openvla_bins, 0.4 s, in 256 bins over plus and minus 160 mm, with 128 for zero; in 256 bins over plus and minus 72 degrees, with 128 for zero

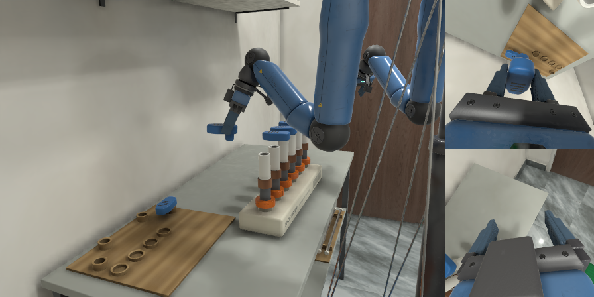R 544 -236 1519, -10 50 86, 98 -10 18, 94. L 13 -63 1106, -40 88 26, -4 27 -96, 45. Base. Camera 542, -5 -96 -27

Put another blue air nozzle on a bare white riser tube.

128 128 128 128 128 128 255 204 125 131 129 158 134 96 128 128 128
